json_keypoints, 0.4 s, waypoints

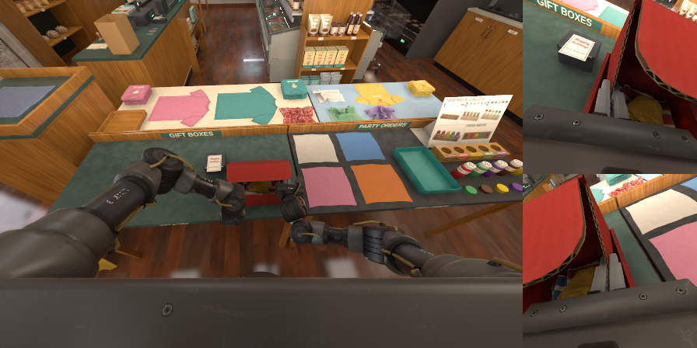R 574 -115 963, 93 0 -38, -5 -99 -10, 2. L 556 133 960, 92 12 -38, 17 -98 10, 2. Base. Head 0 54. Camera 123 0 1630, 58 0 -81, 0 -100 0
{"right": {"points": [462.8, -114.3, 1008.5, 574.3, -103.7, 964.1, 573.3, -125.8, 961.8]}, "left": {"points": [445.9, 119.0, 1005.3, 557.8, 122.5, 960.7, 554.0, 144.3, 958.4]}, "base": [0.0, 0.0, 0.000], "head": [-0.001, 0.950]}

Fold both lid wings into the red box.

{"right": {"points": [454.2, -114.8, 980.1, 569.0, -103.8, 945.6, 568.5, -124.2, 943.4]}, "left": {"points": [437.9, 117.9, 977.8, 553.3, 122.7, 943.9, 550.2, 142.4, 941.8]}, "head": [-0.002, 0.949]}
